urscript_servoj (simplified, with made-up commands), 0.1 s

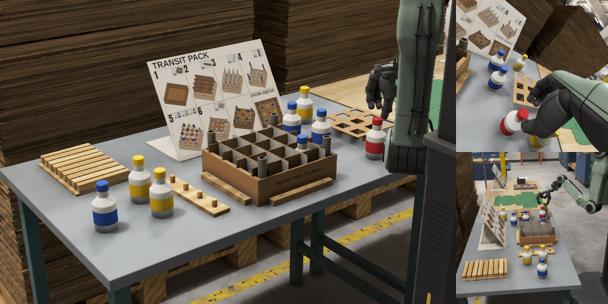R joints 48 -1 123 20 -82 -24, 456 -288 151, 13 -5 -99, 93 -34 14, 42, tips 19 26 148, 31 87 150, 8 86 150, -13 48 79. Torso joints 702. Base. Camera -815 994 780, 78 -48 -39, -53 -85 -2
servoj([0.8438, -0.0146, 2.1554, 0.3423, -1.4306, -0.4148])
rq_move(163)
set_thumb([0.019, 0.026, 0.148])
set_index([0.031, 0.087, 0.150])
set_middle([0.008, 0.086, 0.150])
set_ring([-0.013, 0.048, 0.079])
set_torso([0.702])
set_base([0.000, 0.000, 0.0000])

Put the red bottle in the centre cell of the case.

servoj([0.8410, -0.0171, 2.1463, 0.3411, -1.4190, -0.4171])
rq_move(169)
set_thumb([0.019, 0.028, 0.148])
set_index([0.031, 0.084, 0.150])
set_middle([0.008, 0.083, 0.150])
set_base([0.000, 0.000, 0.0003])
